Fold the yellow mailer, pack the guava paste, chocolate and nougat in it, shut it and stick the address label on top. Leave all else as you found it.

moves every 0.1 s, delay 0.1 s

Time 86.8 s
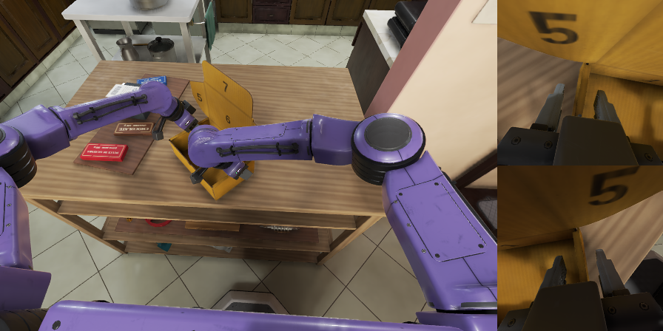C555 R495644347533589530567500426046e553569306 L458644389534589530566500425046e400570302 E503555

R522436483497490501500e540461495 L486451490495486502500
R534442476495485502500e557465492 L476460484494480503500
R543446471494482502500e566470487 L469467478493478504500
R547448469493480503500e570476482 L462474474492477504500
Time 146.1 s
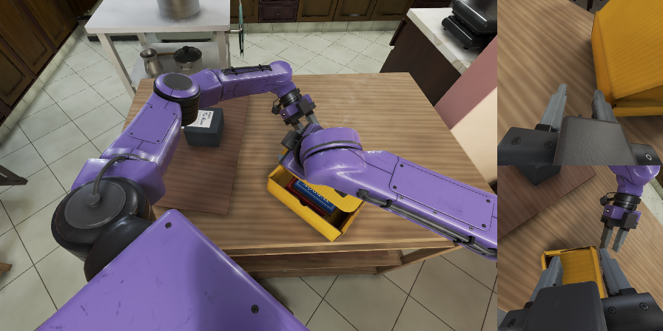C556 R525606334493573567559448563056e600570251 L553639365552559438421506439039e463583348 E540556

R503545498497500502503 L501505484499500503500e494501500
R506544502498500501497
R506539504
R505535503 L500500499500500500500
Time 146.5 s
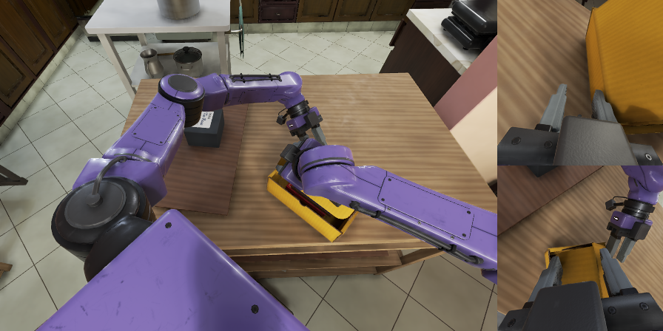C556 R526617333491575566560451564056e600577250 L556643358548562437420500440039e464583347 E540556

R503532500500500499500
R500528498501500499497
R499522497e497513500
R497518496499501499511e497510501
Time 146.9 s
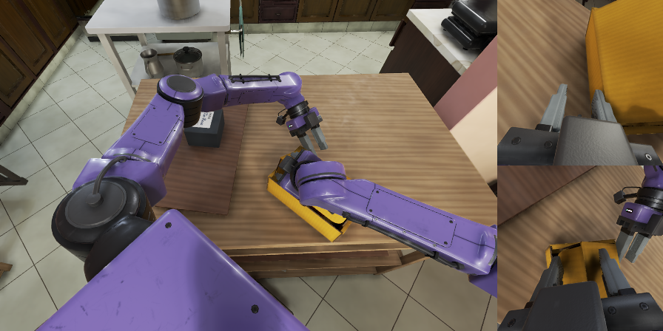C556 R526627333491574566559451564055e600582250 L556643358548562437421500439039e463584348 E540556

R493513491493503501500e492505506
R486509486486504503515e488498511
R483511483480505503500e484494515
R485516486477505503500e482494516
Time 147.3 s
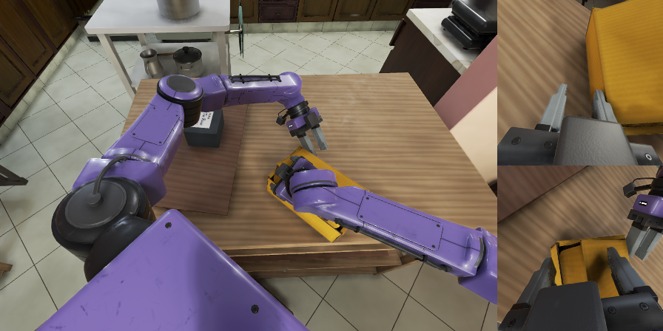C556 R524632331492577563561454565081e598584250 L555644357548562437420500439039e463584347 E540556

R490521490476505502500e480498516
R495522495476504502500
R497518497478503502500
R498513499482502502500 L500500500
